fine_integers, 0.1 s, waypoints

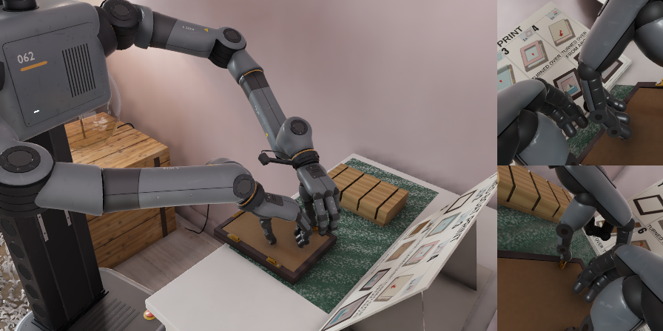R 627 110 42, 13 10 -99, 80 57 17, 40, tips 15 19 124, 26 75 125, 6 75 125, -15 76 121. L 680 169 55, 30 -22 -93, -75 55 -37, 42, tips 12 -17 123, 26 -75 124, 6 -75 124, -13 -40 66. Base. Camera 906 -544 666, -42 73 -53, 86 51 2
62689,11027,4185,13980,27210,2282,3957,1476,1871,12395,2608,7483,12461,560,7473,12460,-1515,7563,12122,67984,16879,5493,-13152,26167,-5005,4182,1225,-1687,12300,2614,-7544,12448,560,-7494,12449,-1310,-4012,6619,0,0,0

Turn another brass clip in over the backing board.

62990,10988,2505,14089,27138,2447,4003,1927,1905,12497,2589,7488,12458,560,7488,12464,-1561,7578,12118,69416,15634,4493,-13251,26181,-5037,3244,2248,-2019,12299,2653,-7543,12447,560,-7455,12410,-1339,-3986,6605,5,0,-2
